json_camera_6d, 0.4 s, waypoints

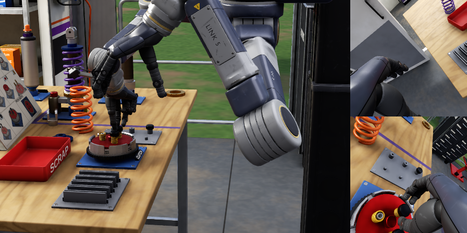R -166 22 1691, 1 95 30, 26 -29 92, 31, tips 14 24 124, 24 70 125, 6 70 125, -10 42 57, -22 40 52. L -84 -49 1121, 1 96 29, 99 3 -14, 96, tips 15 12 123, 21 -106 124, 4 -106 125, -13 -107 122, -28 -104 102. Base. Camera 603, -1 -96 -29
{"right": {"position": [-0.166, 0.022, 1.691], "rotation": [-0.965, -0.069, 0.254, 0.263, -0.291, 0.920], "gripper": 0.031, "thumb": [0.014, 0.024, 0.124], "index": [0.024, 0.070, 0.125], "middle": [0.006, 0.070, 0.125], "ring": [-0.010, 0.042, 0.057], "little": [-0.022, 0.040, 0.052]}, "left": {"position": [-0.084, -0.049, 1.121], "rotation": [0.145, -0.290, 0.946, 0.989, 0.031, -0.143], "gripper": 0.096, "thumb": [0.015, 0.012, 0.123], "index": [0.021, -0.106, 0.124], "middle": [0.004, -0.106, 0.125], "ring": [-0.013, -0.107, 0.122], "little": [-0.028, -0.104, 0.102]}, "base": [0.000, 0.000, 0.000]}

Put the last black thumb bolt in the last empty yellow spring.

{"right": {"position": [-0.149, -0.007, 1.720], "rotation": [-0.996, -0.015, 0.090, 0.090, -0.292, 0.952], "gripper": 0.035, "thumb": [0.015, 0.021, 0.124], "index": [0.024, 0.071, 0.125], "middle": [0.006, 0.072, 0.125], "ring": [-0.010, 0.041, 0.063], "little": [-0.021, 0.040, 0.057]}, "left": {"position": [-0.084, -0.049, 1.121], "rotation": [0.145, -0.288, 0.946, 0.989, 0.032, -0.142], "gripper": 0.096, "thumb": [0.015, 0.012, 0.123], "index": [0.021, -0.106, 0.124], "middle": [0.004, -0.106, 0.125], "ring": [-0.013, -0.107, 0.122], "little": [-0.028, -0.104, 0.102]}, "base": [0.000, 0.000, 0.000]}
